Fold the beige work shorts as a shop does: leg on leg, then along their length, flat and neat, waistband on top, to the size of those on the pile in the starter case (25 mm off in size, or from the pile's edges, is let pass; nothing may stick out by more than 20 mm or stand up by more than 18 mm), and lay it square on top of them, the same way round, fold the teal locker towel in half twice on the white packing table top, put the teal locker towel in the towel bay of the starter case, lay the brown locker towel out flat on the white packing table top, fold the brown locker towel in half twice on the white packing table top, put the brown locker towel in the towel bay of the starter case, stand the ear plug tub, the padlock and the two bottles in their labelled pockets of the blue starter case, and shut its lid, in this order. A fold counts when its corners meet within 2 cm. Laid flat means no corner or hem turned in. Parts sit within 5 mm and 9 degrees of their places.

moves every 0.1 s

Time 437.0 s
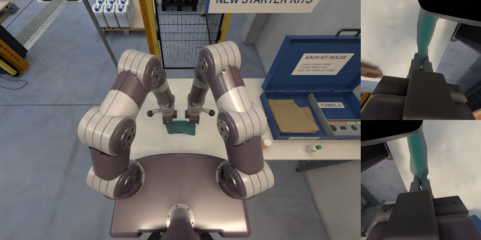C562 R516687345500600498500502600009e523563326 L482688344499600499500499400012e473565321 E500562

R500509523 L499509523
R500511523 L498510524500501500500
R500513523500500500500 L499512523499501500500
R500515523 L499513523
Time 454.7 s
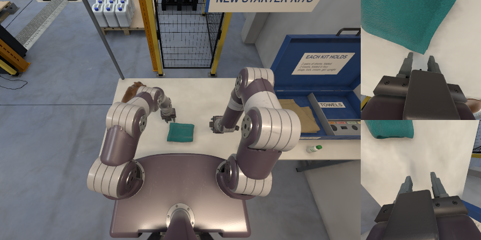C562 R550700350495588548502452588050e553580323 L482730369509600500401509490041e467614332 E500562

R502498499503500500500e503502504 L500503500500505498500e490533467
R502497498503500500500 L499501499501505499500
R502496499504500500500 L500499499501503500500
R502497499503500500500
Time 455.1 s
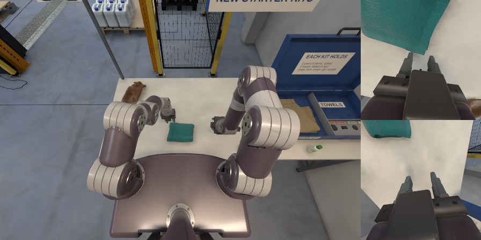C562 R551698350495585552502448585050e555580324 L482731369511599500401511497041e465622323 E500562

L500500500500501500500
hold
hold
hold
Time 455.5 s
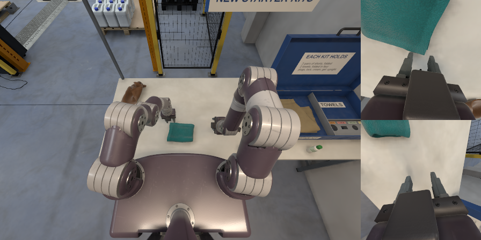C562 R551698350495585553502447585050e555580324 L482731369511599500401511498041e465623322 E500562

hold
hold
R500499498 L500498498
hold
L499499499
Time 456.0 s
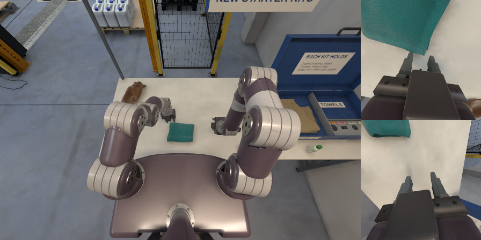C562 R551698350495585553502447585050e555580323 L482731369511599500401511498041e465623322 E500562

hold
hold
L499500499500499500497
L498502498500498500494
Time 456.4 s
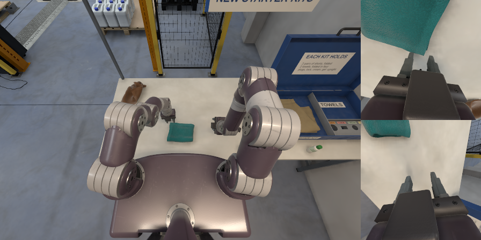C562 R551698350495585553502447585050e555580323 L482731368511599500401511497035e465623322 E500562

L497503498500498501500
L497504498500497501496
L497505497500497501500
L498506498500497501500e500502503
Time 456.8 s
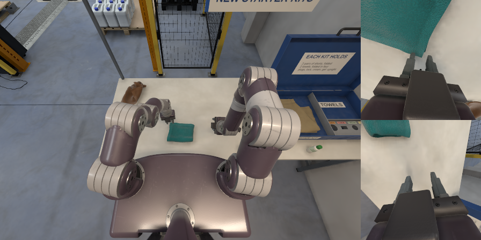C562 R551698350495585553502447585050e555580323 L480733368509600500401509492031e464624322 E500562

L499507499500498500500e501502505
L499508499
L499507498
L500505499e501502504
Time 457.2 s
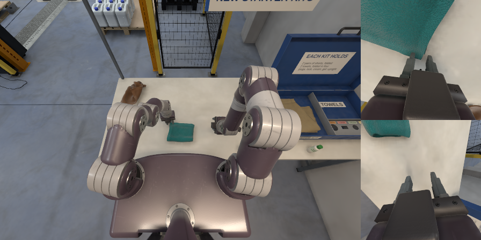C562 R551697350495585553502447585050e555579323 L480736368509600500401509491031e465626323 E500562

hold
hold
hold
L499501499
L499500499500500501496
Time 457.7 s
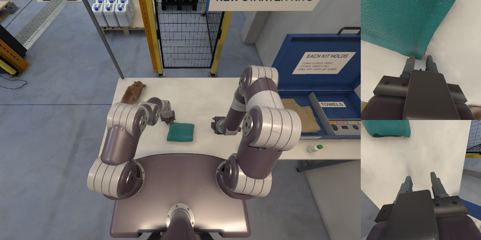C562 R551697350495585553502447585050e555579323 L480736368509600500401509491031e465625325 E500562

L500499499500500504500
L501499499500500507496
L502499499499500508500
L502499499499500508496
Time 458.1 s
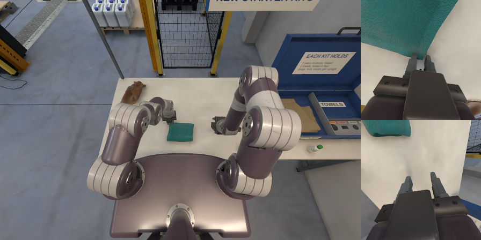C562 R551697350495585553502447585050e555579323 L481736368501600499400501491023e468625325 E500562

L502499499500500506500
L502500499501500504494
L502500499
L502500499500500501497
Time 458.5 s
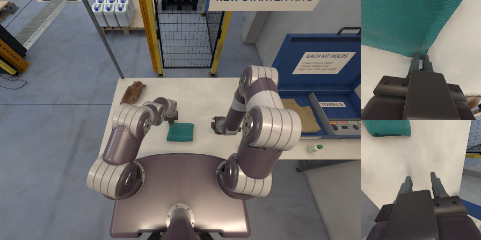C562 R551697350495585553502447585050e555579323 L482736368495600499401495491013e471626325 E500562

hold
L501500499500500500497
L502500499500500499500
L503501499500500498495
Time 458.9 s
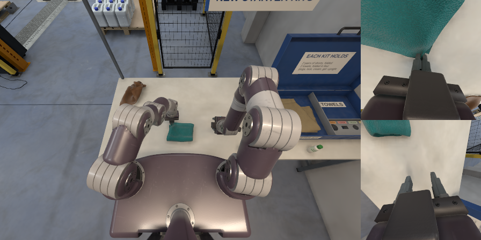C562 R551697350495585553502447585050e555579323 L483736368495600499401495491005e471626325 E500562

L502500499501500497500
L501500499
L500500499500500499500
hold
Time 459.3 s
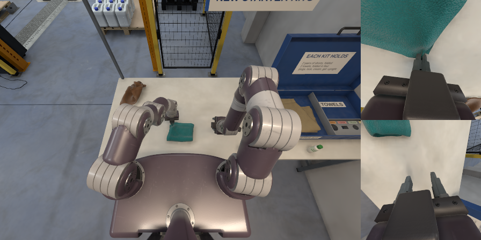C562 R551697350495585553502447585050e555579323 L483736368498600499400498491003e471626325 E500562

hold
hold
L500500499
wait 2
L500496498
L500491498
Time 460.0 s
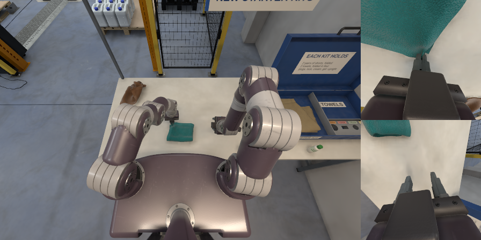C562 R551697350495585553502447585050e555579323 L483735368498600499400498491002e470625325 E500562

L500488498
L500486497
L500487498
L500489498
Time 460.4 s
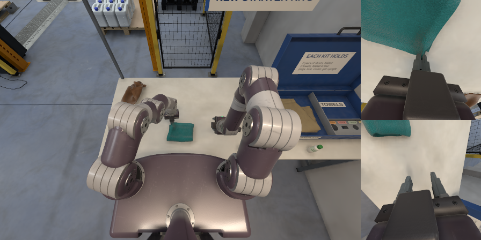C562 R551697350495585553502447585050e555579323 L484729367498600500400498491002e471619324 E500562

hold
hold
hold
hold
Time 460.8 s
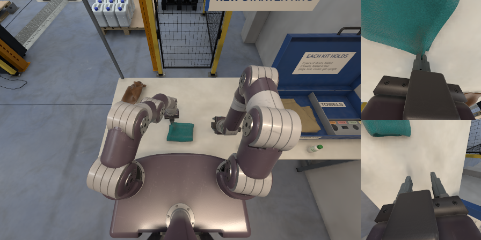C562 R551697350495585553502447585050e555579323 L484729367498600499400498491002e471618324 E500562

R498498500501500502500 L500493498501498499500
R497497500502501503500 L500487497501496499500
R497496500502501503500 L501485496501495499500
R497496500502501504500 L501485495502495500500
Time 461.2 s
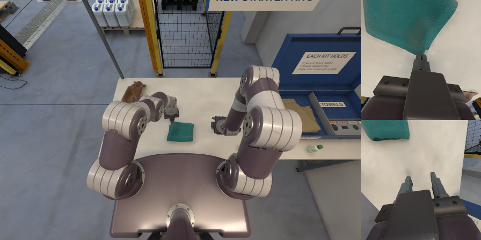C562 R550696350492583555505445583050e556579323 L484724366499600501401499485002e470614323 E500562

R496496501502501505500 L501483495502495500500
R496496501502502505500 L501482495501494499500
R496495501502502505500 L501481495501493499500
R495495500502501505500 L501480495502493499500
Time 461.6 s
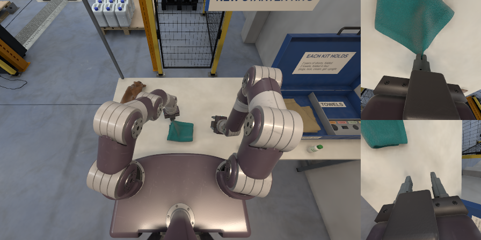C562 R549694351487581558512444582050e557579323 L485716365500600505403501476002e470605320 E500562

R495495501503501505500 L501479495503493499500
R495495501503502506500 L501478495502492498500
R495495500503502506500 L501478496502492498500
R495495501503502506500 L501477496503492498500
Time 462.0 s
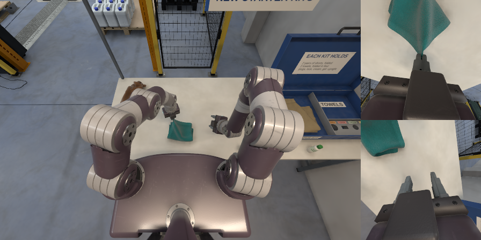C562 R547693352482577561519441579050e559579322 L485706363502600509407505465002e470596316 E500562

R495495501503502507500 L501477497503492498500e497484488
R495495501503502507500 L501477498503492498500
R495495501503502507500 L501476499503491498500
R494495500503502507500 L501476499503491498500
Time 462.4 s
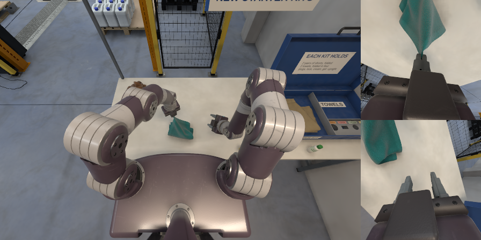C562 R545691353476572565527440575050e561581322 L486696363503599515412510453002e468588311 E500562

R494495500503502507500 L500477499503491497500
R494495501503503508500 L500477500503491497500
R494494501504503508500 L500476500504490497500
R494494500504502508500 L500476500504490497500
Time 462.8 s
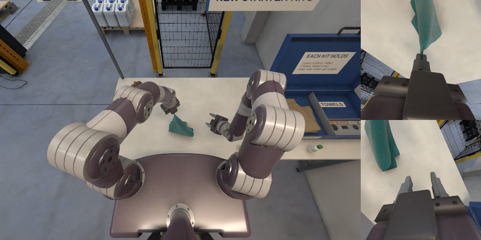C562 R542689353471565570537441571050e562583322 L486686363505598521420517442002e467581306 E500562

R494495499504502508500 L500477500504491496500
R494495500503502508500 L500477501504491496500
R495495500503502508500 L500477501504491496500
R495495499502502508500 L500476501505491496500
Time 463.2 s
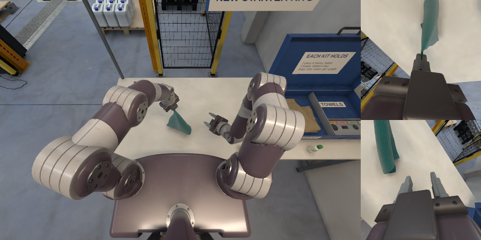C562 R540687354465558574547443567050e564585322 L487676364508596529430526433002e464574300 E500562

R494495499501501508500 L500476501505491495500
R494495499500500509500 L500477500504491495500
R494495499499500509500 L500477501504491495500
R494495499499500509500 L500477502505491495500
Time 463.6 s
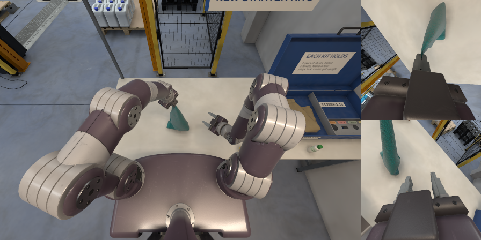C562 R538685354458554574554450567050e566586323 L487666365510593537442535427002e462569294 E500562

R494495499499500509500 L500477501505491494500
R495495498499499509500 L500477501505491494500
R495496498499499509500 L500477501504492495500
R495496499499500509500 L500477501504492495500
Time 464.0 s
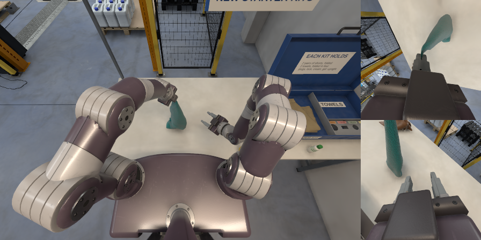C562 R536683354451549572560459568050e569588323 L487656366512589545455545423002e461562289 E500562

R495496499499500509500 L500476502505492494500
R495495499499500509500 L500477502505492494500
R495495498499500508500 L500478502505493494500
R495496498499500508500 L500478502505493494500
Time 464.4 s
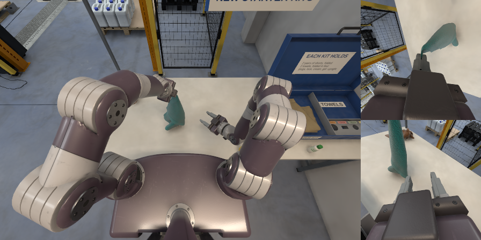C562 R534682353445543572565469569050e571589323 L487646367515584553468555422002e460554287 E500562

R495496498500500508500 L500478502504493493500
R495496498500499508500 L500478502504494493500
R495496498499499508500 L500479503505494494500
R495496498499500508500 L500480503505494494500
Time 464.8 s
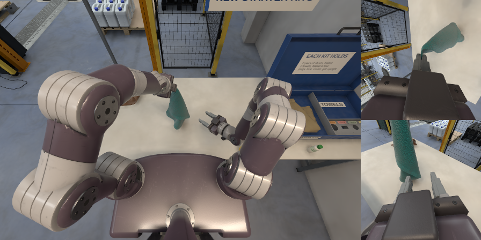C562 R532681353440537571568478570050e572592323 L488637369517579559481562424002e459548284 E500562

R496497498499500508500 L500480503505494494500
R496497497499500507500 L499480503505494494500
R496497498500500507500 L499481503505494495500
R496497498500500507500 L500482503505495495500
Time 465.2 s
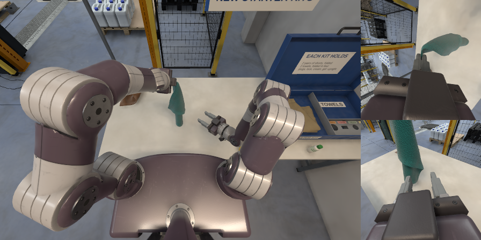C562 R530680353436530570570487570050e574594323 L488629371518574565493567426002e458544282 E500562

R496497497499500506500 L500483502505495494500
R496497497499500506500 L500484502505495494500e499493495
R496496498500500506500 L499485502505496495500e500490499
R497497498500500505500 L501485503505496494500e500493498
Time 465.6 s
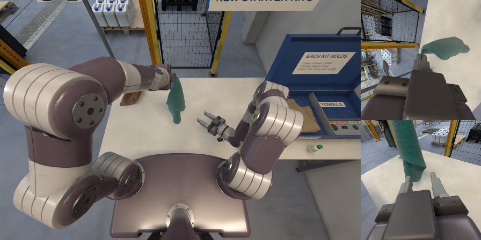C562 R529679352434526570571493570050e574597324 L488623372519569570500571429002e457540280 E500562

R497499497499500505500 L501487503505496494500e499498495
R497498497499500504500 L500486502504497495500e499497495
R498498498500500504500 L500487501503497495500e499497496
R498498498500500504500 L500489501503498496500e499498497
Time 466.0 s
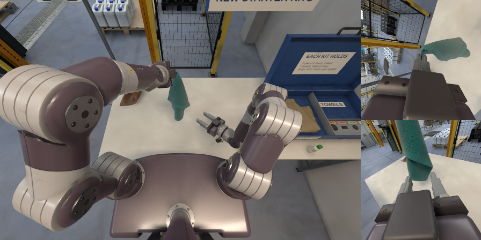C562 R528679352432521570571499570050e575599324 L488618373521563575510575434002e456539278 E500562

L500494500
hold
hold
hold
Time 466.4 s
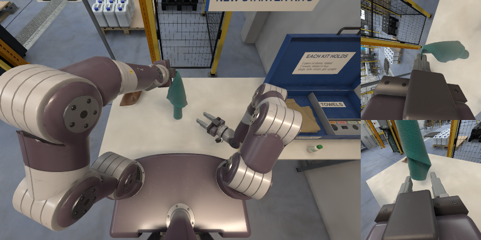C562 R528678351431521570571500570050e575600324 L488617374521562575511575435002e456539278 E500562

hold
hold
hold
hold
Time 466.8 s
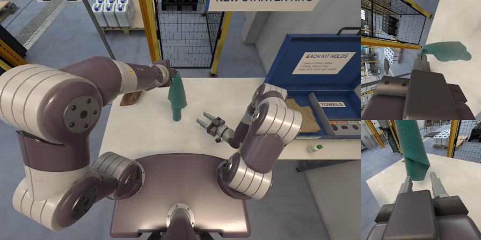C562 R528678351431521570571500570050e575600324 L488617374521562575511575435002e456539278 E500562

hold
hold
hold
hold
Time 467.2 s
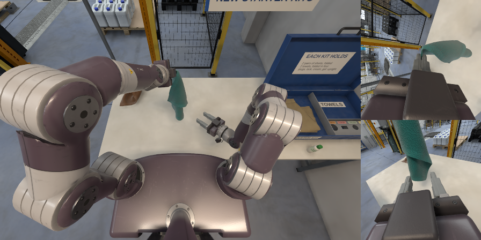C562 R528678351431521570571500570050e575600324 L488617374521562575511575435002e456539278 E500562

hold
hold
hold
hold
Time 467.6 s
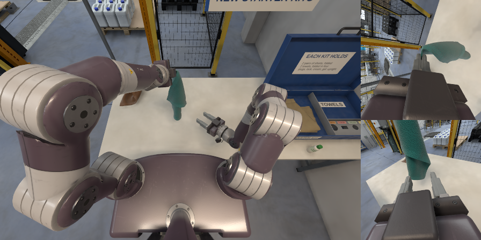C562 R528678351431521570571500570050e575600324 L488617374521562575511575435002e456539278 E500562

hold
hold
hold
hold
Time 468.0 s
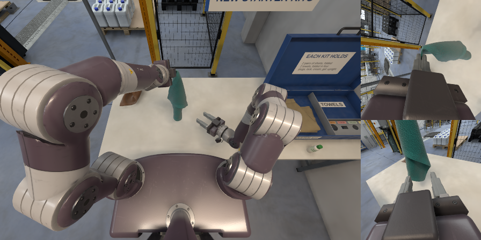C562 R528678351431521570571500570050e575600324 L488617374521562575511575435002e456539278 E500562

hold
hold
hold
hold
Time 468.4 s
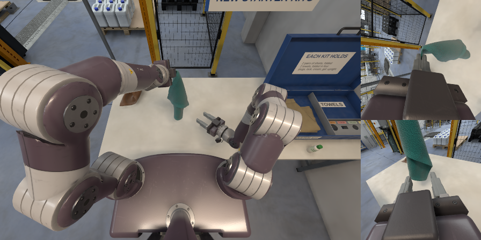C562 R528678351431521570571500570050e575600324 L488617374521562575511575435002e456539278 E500562

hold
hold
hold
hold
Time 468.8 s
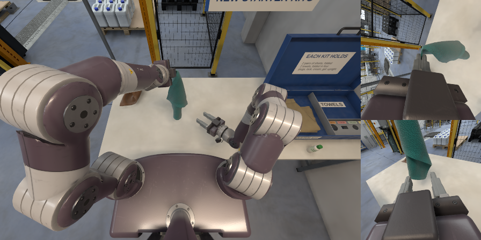C562 R528678351431521570571500570050e575600324 L488617374521562575511575435002e456539278 E500562

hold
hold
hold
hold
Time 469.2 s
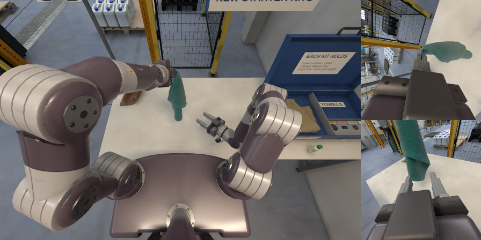C562 R528678351431521570571500570050e575600324 L488617374521562575511575435002e456539278 E500562

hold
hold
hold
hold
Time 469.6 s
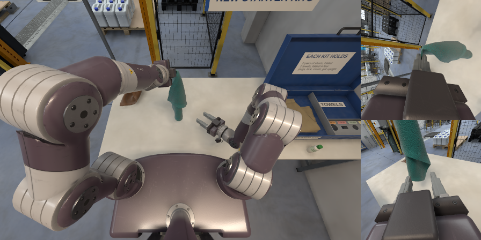C562 R528678351431521570571500570050e575600324 L488617374521562575511575435002e456539278 E500562

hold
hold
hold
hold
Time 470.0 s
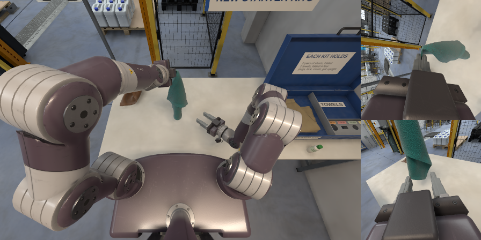C562 R528678351431521570571500570050e575600324 L488617374521562575511575435002e456539278 E500562

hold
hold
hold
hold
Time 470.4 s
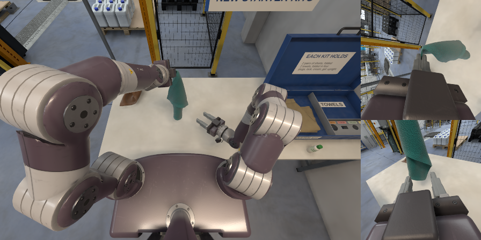C562 R528678351431521570571500570050e575600324 L488617374521562575511575435002e456539278 E500562

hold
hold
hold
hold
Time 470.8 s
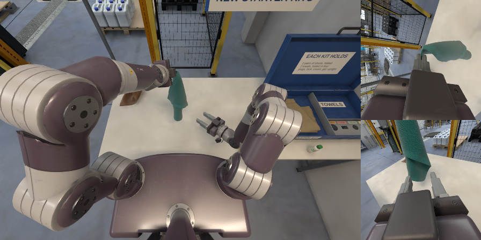C562 R528678351431521570571500570050e575600324 L488617374521562575511575435002e456539278 E500562

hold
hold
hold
L499498498499497498500
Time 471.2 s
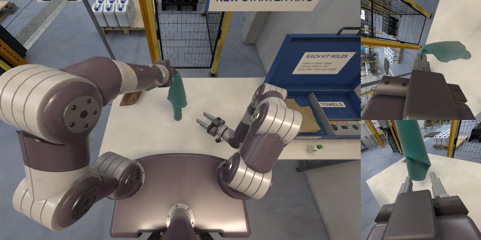C562 R528678351431521570571500570050e575600324 L488617374521563575511575435002e456539278 E500562

L499498498497495497500
L499499498497494497500
L498500498497493497500
L498500497496493497500
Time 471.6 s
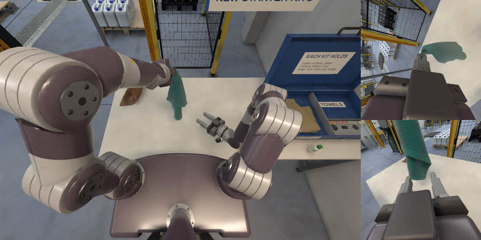C562 R528678351431521570571500570050e575600324 L488617373516566574521571432002e457535280 E500562

L498499497496492496500
L498499497496491496500
L498500497495491495500
R499499499 L498500497495491495500
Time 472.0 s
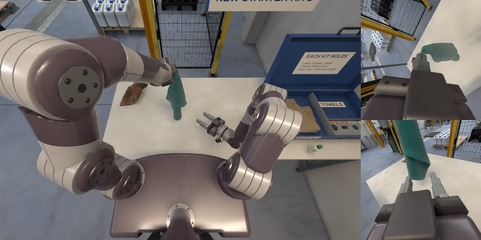C562 R528678351431521570571500570050e575600324 L487617372511570571534564431002e459531283 E500562

L498500497496490494500
L498500497496489493500
L498499497496489492500
L499499497496489492500
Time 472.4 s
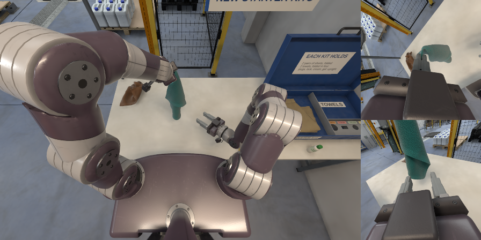C562 R528678351431521570571500570050e575600324 L487617372507573568551555435002e460530283 E500562

L499499498496489491500
L499500498496489490500
L499499497497489490500
L499499497497488490500
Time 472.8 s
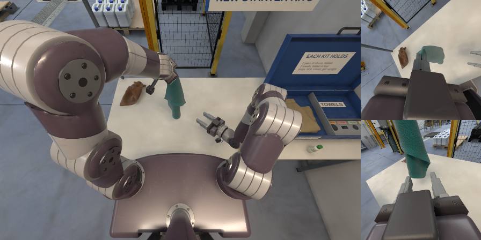C562 R528678351431521570571500570050e575600324 L487617371506576565569543442002e460530284 E500562

L499499497497487490500
L499499497496487490500
L499499498496488489500
L499499498497488489500
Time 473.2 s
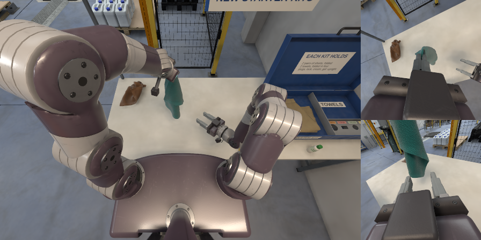C562 R528678351431521570571500570050e574600324 L487617371506579561585528455002e460530284 E500562

L498500498497487490500
L498499497497487490500
L499499497497487489500
L499499498497487489500
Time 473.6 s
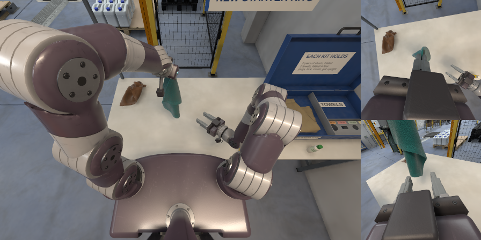C562 R528678351431521570571500570050e575600324 L486617370507581559595512473002e460529284 E500562

L499500498497487490500
L499499498497488490500
L499499498497488490500
L499499498497488489500
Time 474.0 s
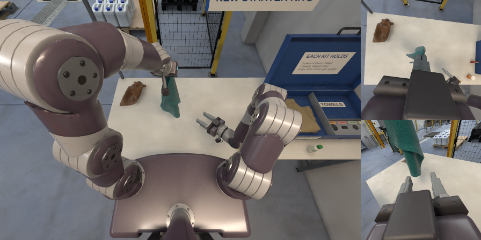C562 R528678351431521570571500570050e575600324 L486617370508582556600497491002e459530284 E500562

L499499497497488489500
L499499498498489490500
L499499498498490491500
L499499498497490491500
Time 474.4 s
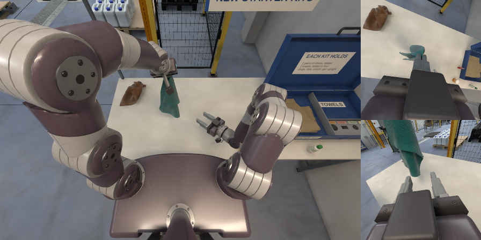C562 R528678351431521570571500570050e575600324 L486617369511583554598482508002e459529284 E500562

L499499498497490491500
L500499498498491491500
L500499499498491491500
L499499499498492492500
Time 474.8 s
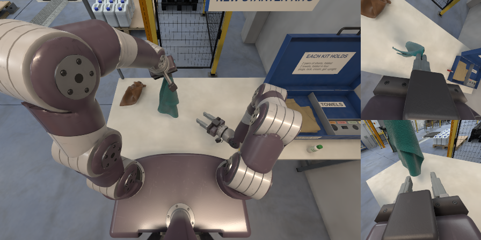C562 R528678351431521570571500570050e575600324 L486617369514584553593470523002e458529284 E500562

L499499498498493493500
L499499498498494493500
L499499498498495494500
L499499499499497497500
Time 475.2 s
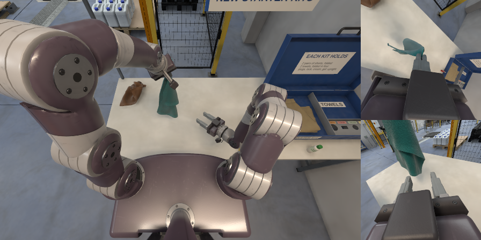C562 R528678351431521570571500570050e575600324 L486617369517584552587463531002e458529284 E500562

hold
hold
hold
hold
